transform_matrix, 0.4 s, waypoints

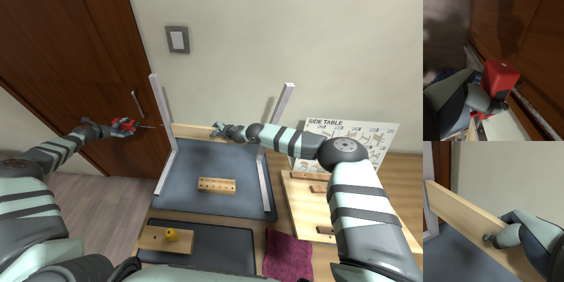R 636 57 194, 10 56 -82, 98 9 19, 8, tips 16 31 104, 20 54 107, 2 51 108, -10 49 102. L 655 492 214, 88 -46 11, -10 4 99, 34, tips 12 -12 106, 22 -56 107, 3 -61 106, -11 -61 102. Base. Head 6 48. Camera 136 11 700, 66 6 -74, 10 -100 0
right matrix: -0.183 0.978 0.104 0.636 0.822 0.094 0.561 0.057 0.539 0.189 -0.821 0.194; gripper: 0.008; thumb: 0.016 0.031 0.104; index: 0.020 0.054 0.107; middle: 0.002 0.051 0.108; ring: -0.010 0.049 0.102
left matrix: 0.460 -0.101 0.882 0.655 0.888 0.037 -0.458 0.492 0.014 0.994 0.107 0.214; gripper: 0.034; thumb: 0.012 -0.012 0.106; index: 0.022 -0.056 0.107; middle: 0.003 -0.061 0.106; ring: -0.011 -0.061 0.102
base: 0.000 0.000 0.000
head: 0.097 0.835

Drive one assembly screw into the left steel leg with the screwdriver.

right matrix: -0.185 0.979 0.091 0.636 0.817 0.102 0.568 0.057 0.546 0.179 -0.818 0.195; gripper: 0.000; thumb: 0.017 0.076 0.069; index: 0.014 0.019 0.088; middle: 0.004 0.036 0.100; ring: -0.009 0.046 0.101
left matrix: 0.460 -0.100 0.882 0.665 0.888 0.036 -0.459 0.486 0.014 0.994 0.106 0.213; gripper: 0.019; thumb: 0.011 -0.029 0.104; index: 0.019 -0.041 0.104; middle: 0.003 -0.055 0.105; ring: -0.011 -0.055 0.101
